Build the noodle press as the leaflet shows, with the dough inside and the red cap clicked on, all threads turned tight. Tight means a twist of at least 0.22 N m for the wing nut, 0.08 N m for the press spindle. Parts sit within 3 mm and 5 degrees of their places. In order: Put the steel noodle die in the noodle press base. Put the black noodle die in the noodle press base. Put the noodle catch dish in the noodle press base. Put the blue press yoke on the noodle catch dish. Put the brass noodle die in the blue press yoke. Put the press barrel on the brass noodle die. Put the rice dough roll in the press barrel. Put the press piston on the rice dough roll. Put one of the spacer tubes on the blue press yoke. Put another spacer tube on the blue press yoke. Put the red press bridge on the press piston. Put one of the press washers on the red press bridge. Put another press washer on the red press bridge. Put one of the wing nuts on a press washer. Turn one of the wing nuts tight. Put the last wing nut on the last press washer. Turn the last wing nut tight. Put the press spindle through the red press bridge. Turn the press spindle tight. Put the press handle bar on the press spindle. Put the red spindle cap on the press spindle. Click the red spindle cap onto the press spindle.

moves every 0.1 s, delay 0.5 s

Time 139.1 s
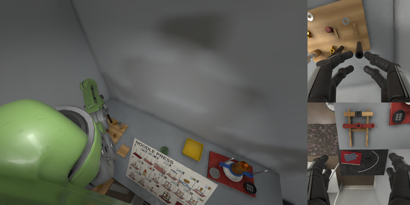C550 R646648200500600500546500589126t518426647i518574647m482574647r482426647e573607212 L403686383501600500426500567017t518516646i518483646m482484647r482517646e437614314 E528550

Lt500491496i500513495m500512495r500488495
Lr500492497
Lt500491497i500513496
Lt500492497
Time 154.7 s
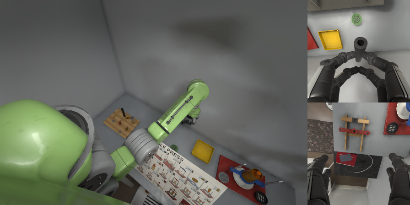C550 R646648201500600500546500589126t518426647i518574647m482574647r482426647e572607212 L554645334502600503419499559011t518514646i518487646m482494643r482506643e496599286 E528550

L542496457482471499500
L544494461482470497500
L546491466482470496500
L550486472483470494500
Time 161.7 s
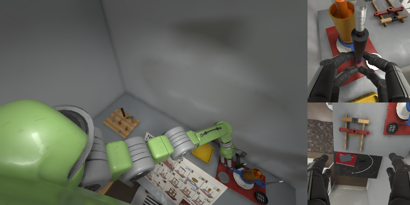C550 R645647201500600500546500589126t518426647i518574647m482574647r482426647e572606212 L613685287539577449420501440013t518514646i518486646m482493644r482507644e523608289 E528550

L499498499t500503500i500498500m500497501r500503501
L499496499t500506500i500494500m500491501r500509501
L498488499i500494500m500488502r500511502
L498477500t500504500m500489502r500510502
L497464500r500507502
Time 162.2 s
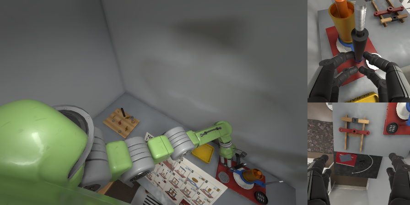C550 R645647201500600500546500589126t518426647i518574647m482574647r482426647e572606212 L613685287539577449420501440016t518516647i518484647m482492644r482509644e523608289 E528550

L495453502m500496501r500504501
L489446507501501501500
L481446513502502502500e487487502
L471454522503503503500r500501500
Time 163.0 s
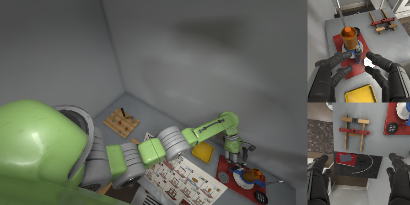C550 R645647201500600500546500589126t518426647i518574647m482574647r482426647e572606212 L609660290538578451420501440030t518523647i518478647m482478646r482522647e516603288 E528550

L450497538505504504500
L449499536505504504500
L448500535505505504500
L447502535505505504500
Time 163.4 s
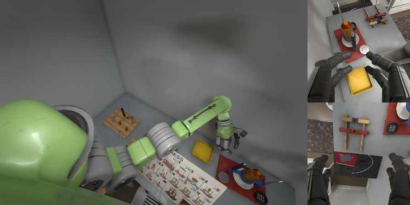C550 R645647201500600500546500589126t518426647i518574647m482574647r482426647e572606212 L592651304532582453417501444030t518523647i518478647m482478646r482523647e507600291 E528550

L446503534505504504500
L445504532505504504500
L445504531505504504500e481503505
L445505530506505504500e482505505
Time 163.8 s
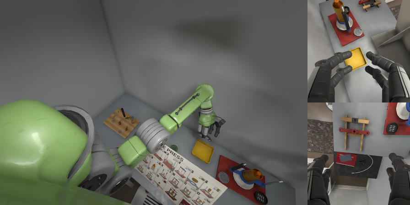C550 R645647200500600500546500589126t518426647i518574647m482574647r482426647e572606212 L572650320526587458414501449030t518523647i518478647m482478646r482523647e498599294 E528550

L445506530506505503500e482505504
L444507529506504503500e482504504
Re500499500 L443508529505504503500e483506505
L444508528505504503500e484507506
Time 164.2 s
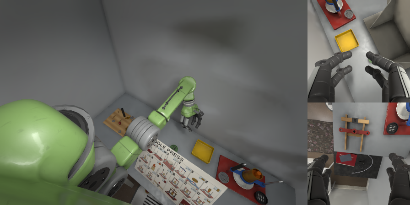C550 R646647200500600500546500589126t518426647i518574647m482574647r482426647e572606212 L547651335519591464411501455030t518523647i518478647m482478646r482523647e490599296 E528550

L444509528506504503500
L444509528506504503500
L445509527506504503500e485502507
L445509527506504503500e485501508
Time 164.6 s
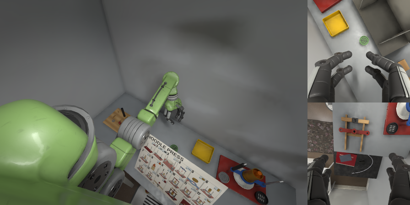C550 R646647200500600500546500589126t518426647i518574647m482574647r482426647e572606212 L527653346515594470409501459030t518523647i518478647m482478646r482523647e482601297 E528550

Re500499500 L444510527506504503500e485508509
L444510528506504503500
L444510528507504503500
L445511527507504502500
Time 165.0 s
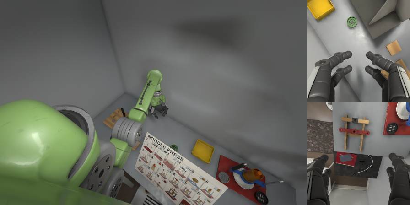C550 R646647200500600500546500589126t518426647i518574647m482574647r482426647e573606212 L505657358510597476407501465030t518523647i518478647m482478646r482523647e475603299 E528550

L445512527506504502500
L444512527506504503500
L445512527507504503500
L446511527507504502500
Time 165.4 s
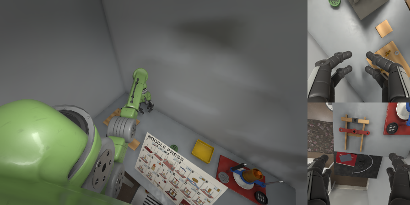C550 R646647200500600500546500589126t518426647i518574647m482574647r482426647e573606212 L482662370506598484405500470030t518523647i518478647m482478646r482523647e469607304 E528550

L447512526507504502500
L453513522506504502500
L463515517505503502500
L479517510504502501500
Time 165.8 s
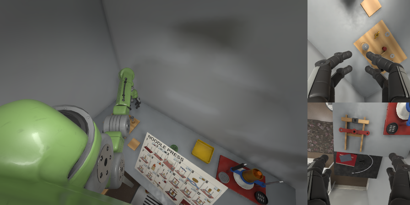C550 R646647200500600500546500589126t518426647i518574647m482574647r482426647e573606212 L459667381502600491403500475030t518523647i518478647m482478646r482523647e461611310 E528550

L492518504
L499511500
hold
hold
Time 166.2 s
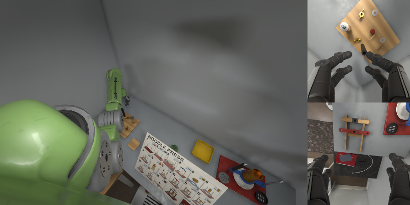C550 R646647200500600500546500589126t518426647i518574647m482574647r482426647e573606211 L440672391501600498402500480030t518523647i518478647m482478646r482523647e454612316 E528550

hold
hold
hold
L501500499
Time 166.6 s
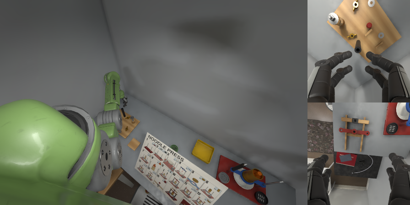C550 R646647200500600500546500589126t518426647i518574647m482574647r482426647e573606212 L438677392500600500402500481030t518523647i518478647m482478646r482523647e453614316 E528550

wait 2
L500500499
L500507498
L501516497500499500500
L501523497
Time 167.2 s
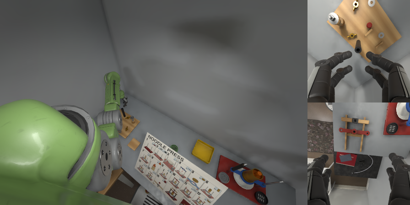C550 R646647200500600500546500589126t518426647i518574647m482574647r482426647e573606212 L438677392500600500402500481030t518523647i518478647m482478646r482523647e453614316 E528550

L500525498
L500520498
L500514498
L500506499
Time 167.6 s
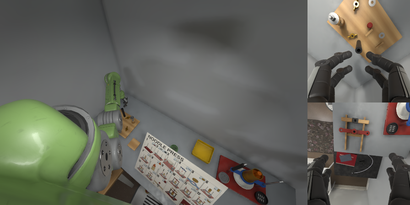C550 R646647200500600500546500589126t518426647i518574647m482574647r482426647e573606212 L438680392500600500402500481030t518523647i518478647m482478646r482523647e453615316 E528550

hold
hold
hold
L500500499t500497500i500503500m500502500r500497500
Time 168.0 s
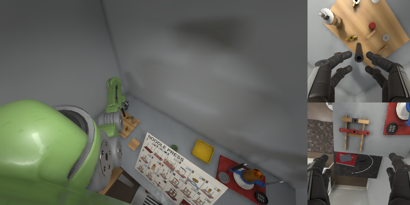C550 R646647200500600500546500589126t518426647i518574647m482574647r482426647e573606211 L439689391500600500402500480030t518523647i518478647m482478646r482523647e453617316 E528550

Lt500492500i500508500m500508500r500492500
Lt500498499i500502499m500502499r500497499
Lt500494498i500509497m500509497r500491497
L500498499t500496500i500504500m500503500r500496500
Lt500497501i500502501
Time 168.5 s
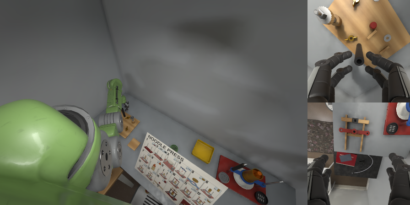C550 R646647200500600500546500589126t518426647i518574647m482574647r482426647e573606212 L439690391500600500402500480030t518523647i518478647m482478646r482523647e453617316 E528550

Lt500503501i500496502m500501502r500499502
Lt500498499i500503499m500501500r500499500
Lt500492497i500511496m500509496r500491496
L499499499t500486495i500519493m500516493r500484493
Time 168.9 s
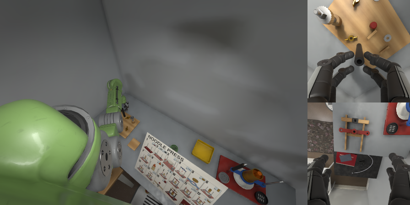C550 R646647200500600500546500589126t518426647i518574647m482574647r482426647e573606212 L439690391500600500402500480017t518517645i518484645m482484645r482515645e453617316 E528550

L499494499m500514494
L500488499t500493497i500510496m500503499r500497499
L500478499t500495498i500508497m500499500r500500501
L502469498
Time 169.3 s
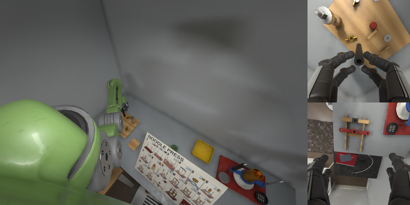C550 R646647200500600500546500589126t518426647i518574647m482574647r482426647e573606212 L439690391500600500402500480016t518516646i518484646m482486646r482513646e453617316 E528550

L511459495t500494498i500509497m500501500r500499499e505495496
L523456492t500492497i500511496m500504499r500496498
L539465487499501500500t500490496i500513495m500506498r500494497
L551477483t500489496i500515494m500507497r500493497
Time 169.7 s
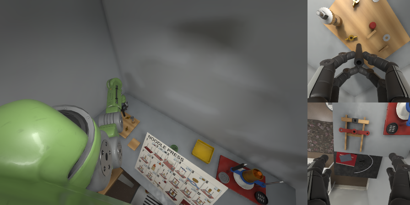C550 R646647200500600500546500589126t518426647i518574647m482574647r482426647e573606211 L439687391500600500402500480012t518514646i518486646m482493643r482506643e453617315 E528550

L558484481499501500500t500488495i500517493m500509496r500491496
L559486480t500487495i500519492m500510495r500490495
L559487480499502499500
L558488480t500486495i500519492m500511495r500489495
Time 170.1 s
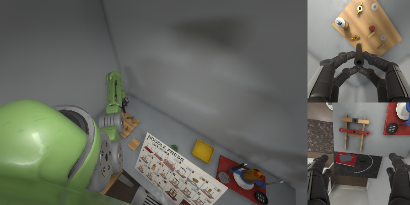C550 R646647200500600500546500589126t518426647i518574647m482574647r482426647e573606212 L445671389500600501402500480012t518514646i518486646m482493643r482506644e458615312 E528550

L558487479
L557486477500501499500
L556485475t500488495i500517493m500508497r500491496
L555484474499501499500t500490496i500515494m500506498r500493497e518493490
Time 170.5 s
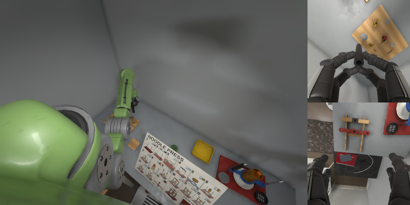C550 R646647200500600500546500589126t518426647i518574647m482574647r482426647e572606212 L468664382499600500402499482011t518513646i518487646m482494643r482505643e466614305 E528550

L554483473t500491496i500514495m500505498r500495498
L553483472499501499500t500492496i500512495m500504498r500496498
L552483470t500493497i500511496m500503499r500497499
L551482469499501499500m500502499r500498499
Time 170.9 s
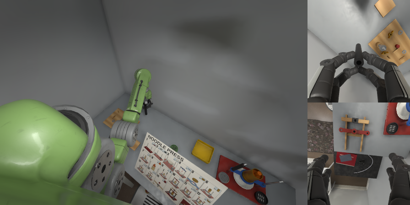C550 R646647200500600500546500589126t518426647i518574647m482574647r482426647e572606212 L492658373499600501401499484011t518513647i518486646m482494643r482505643e474611299 E528550

L550482468i500512496m500503499r500496499
L550481468499502500500t500492497i500512495m500504498r500496498
L549480468
L548479468500501499500t500495498i500509497m500501500r500500499e522485495
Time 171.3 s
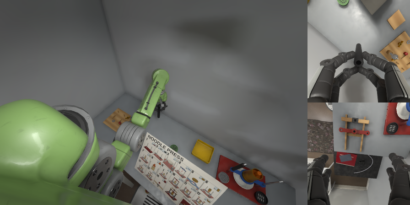C550 R646647200500600500546500589126t518426647i518574647m482574647r482426647e572606212 L515651362500600501401500485012t518513646i518486646m482493644r482506644e481607295 E528550

L547480467500501499500t500494498r500499500e522487494
L547480466t500492497i500511496m500503499r500497499
L546479465499501499500t500495498i500508497m500500499r500499500
L544480466t500496498i500506497m500498500r500501500
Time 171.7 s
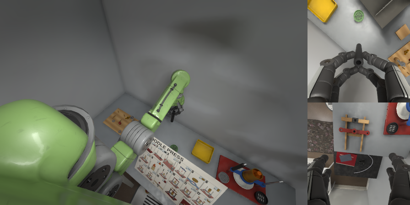C550 R646647200500600500546500589126t518426647i518574647m482574647r482426647e572606212 L536643349499600500401499487012t518513646i518486646m482493644r482506644e490599292 E528550

L542480468500501499500t500495498i500507497m500499500
L536483471t500495498i500506498
L528486477500501499500t500494498i500508498m500501500r500499500
L519490484t500493497i500510497m500503499r500497499
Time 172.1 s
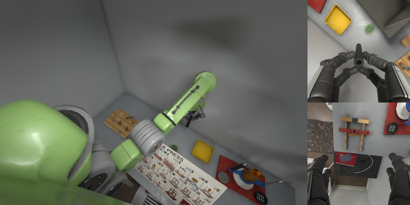C550 R646648200500600500546500589126t518426647i518574647m482574647r482426647e572606212 L556636335499600500401499488012t518514647i518486647m482493644r482507644e500593289 E528550

L509494492t500494498i500509497m500502500r500498499
hold
Lm500501500
Lt500495498i500508497r500499500
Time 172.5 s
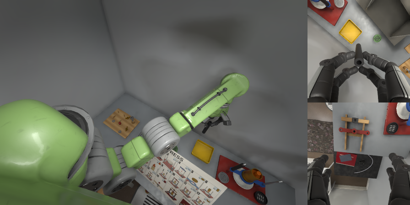C550 R645648201500600500546500589126t518426647i518574647m482574647r482426647e572606212 L573628323499600500401499489013t518514647i518485646m482492644r482508644e509585286 E528550

Li500507497m500499500r500500501
hold
L498499499i500507498
Lr500501499
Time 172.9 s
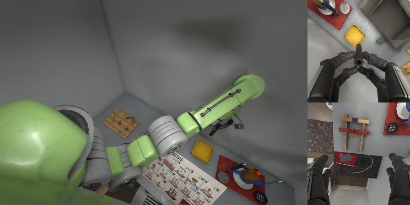C550 R645648201500600500546500589126t518426647i518574647m482574647r482426647e572606212 L577627320500600500401500489012t518514647i518486647m482493644r482507644e511584286 E528550

Lt500496498
hold
hold
L498499500t500494498i500509497m500502499r500498500
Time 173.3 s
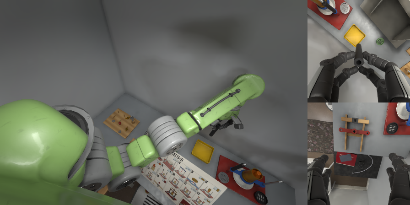C550 R645648201500600500546500589126t518426647i518574647m482574647r482426647e572606212 L577627320500600500401500489013t518514647i518486646m482492644r482507645e511584286 E528550

Lt500493498m500503499r500497500 B500498496
Li500509496 B501492484
Lr500498499 B503483468
Lt500494498m500501500 B505474451
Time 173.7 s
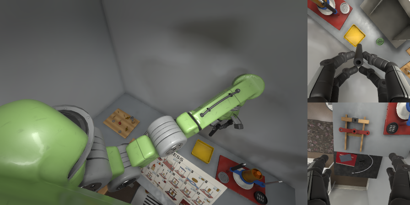C550 R645648201500600500546500589126t518426647i518574647m482574647r482426647e572606212 L577627320500600500401500489013t518514646i518486647m482492644r482508644e511584286 E528550

Lt500495498i500507498m500500501r500500499 B506467439
Lr500501500 B506463431
Li500506498 B505462430
Lm500500499 B505464432
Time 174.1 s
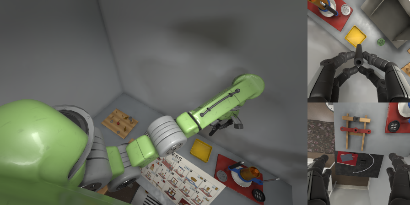C550 R646647200501600499546500589126t518426647i518574647m482574647r482426647e574606211 L578626319501600500401501489012t518514647i518486646m482493644r482507644e513584285 E528550

B505468439
Lt500496499m500499500r500501501 B504475451
B502483466
Lt500495498i500508497r500499500 B501492483
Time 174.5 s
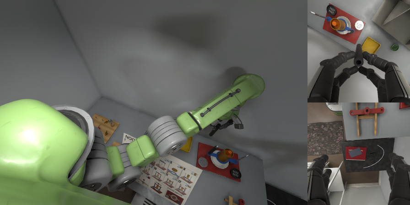C550 R645648200500600500546500589126t518426647i518574647m482574647r482426647e571606211 L577627320500600500401500489013t518514647i518485647m482492645r482507644e509584285 E528550

hold
Lt500495498i500506498r500499500
hold
hold
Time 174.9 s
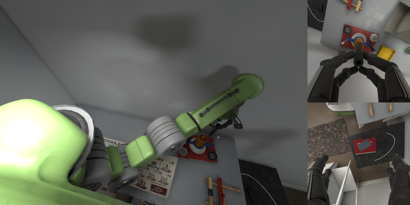C550 R644648201500600500546500589126t518426647i518574647m482574647r482426647e569606213 L576626320500600501401500489013t518514647i518485647m482491645r482508645e508584287 E528550

Lt500496498r500501500
hold
Lm500499500
Li500507498m500501500
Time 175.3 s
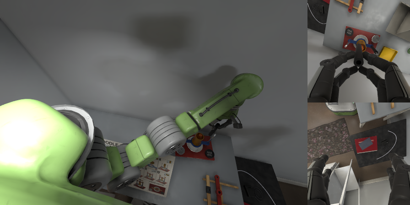C550 R645647201500600500546500589126t518426647i518574647m482574647r482426647e572606212 L577626320500600500401500489013t518514647i518485647m482491645r482507645e511584286 E528550

Lt500495498i500508497m500502499r500498499
Lt500494498i500509497m500503499
L501500501
L507502504
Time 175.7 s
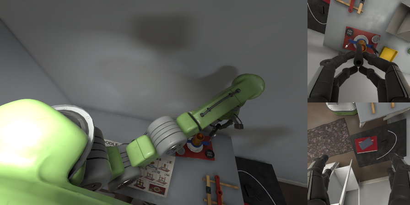C550 R645648201500600500546500589126t518426647i518574647m482574647r482426647e571606212 L577627320500600500401500489013t518514646i518485647m482491645r482508645e510584286 E528550

L515503508
L522503513
L525505515t500493498i500510496m500502499r500497499
L521511511500501499500i500511496m500503499r500496499
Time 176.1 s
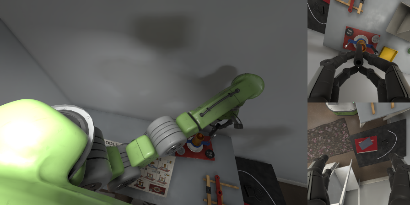C550 R645648201500600500546500589126t518426647i518574647m482574647r482426647e572606212 L578627320500600500401500489012t518514646i518486647m482493644r482507644e511584286 E528550

L514515506t500491497i500512495m500504498r500495498
L506516502i500513495m500505498
L500512499i500512495m500504498
L498506499t500495498i500507497m500499500r500501500
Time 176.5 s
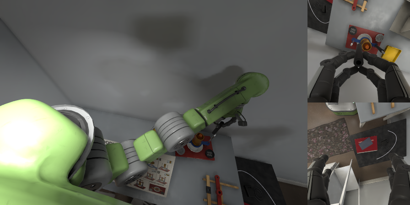C550 R645648201500600500546500589126t518426647i518574647m482574647r482426647e572606212 L586629325499600500401499489012t518514646i518486647m482493644r482507644e519582291 E528550

L498502499t500497499i500505498m500498501r500503501
Lm500498501
Li500506498
hold
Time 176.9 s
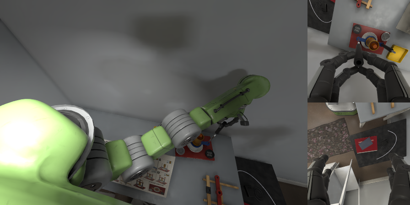C550 R645648200500600500546500589126t518426647i518574647m482574647r482426647e571606212 L590635326500600500400500490011t518513647i518486647m482493644r482506644e522585292 E528550

L499502498
L499504497501500500500
L499505497
L498504498
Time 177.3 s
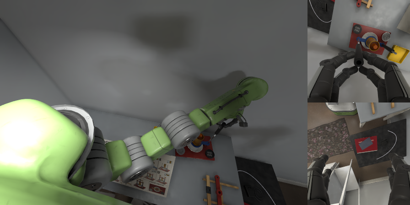C550 R645648200500600500546500589126t518426647i518574647m482574647r482426647e572606212 L590636327500600500400500490013t518514647i518485647m482491645r482508645e522585292 E528550

L498505499
L498505500
L499505500
L499505499
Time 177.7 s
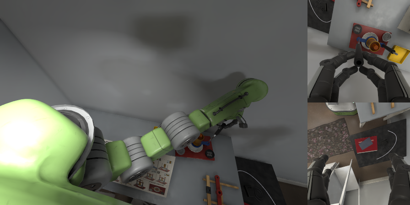C550 R645648200500600500546500589126t518426647i518574647m482574647r482426647e572606212 L591637326500600501400500490013t518514647i518485647m482491645r482509645e522586291 E528550

L498505499
L498505499
L498505500
L498505500
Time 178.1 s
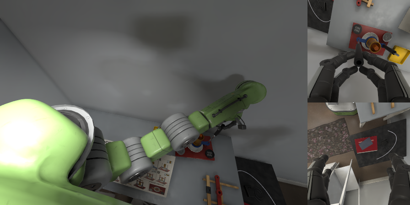C550 R645648201500600500546500589126t518426647i518574647m482574647r482426647e572606212 L591640326500600501400500490013t518514647i518485647m482491645r482509645e522588291 E528550

L498505499
L499504499
hold
L498500500
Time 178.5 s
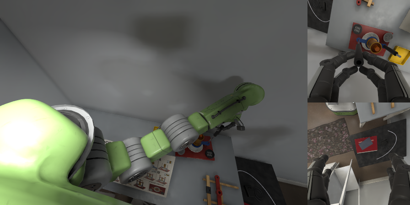C550 R645648200500600500546500589126t518426647i518574647m482574647r482426647e572606212 L591642326500600501400500490013t518514647i518485647m482491645r482509645e522589291 E528550

hold
hold
L499508499
L499518499
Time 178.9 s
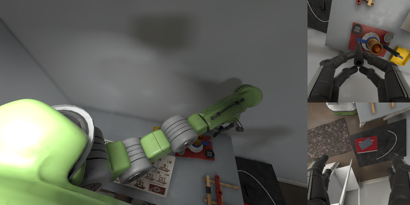C550 R645648200500600500546500589126t518426647i518574647m482574647r482426647e572606212 L591644326500600501400500490013t518514647i518485647m482491645r482509645e522590291 E528550

L498528499
L498532500e500519500
Re502501500 L498536500e501520500
Re501499500 L498535499e501518500
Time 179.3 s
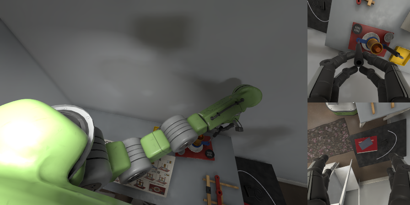C550 R645648201500600500546500589126t518426647i518574647m482574647r482426647e572606212 L591645326500600501400500490013t518514647i518485647m482491645r482509645e522591291 E528550

L498532499e501513500
Re501500500 L498529500t500495498m500501500r500499500e501512500
L498521500t500494497i500508497m500502499r500498499
L499512500i500509497m500503499r500497499
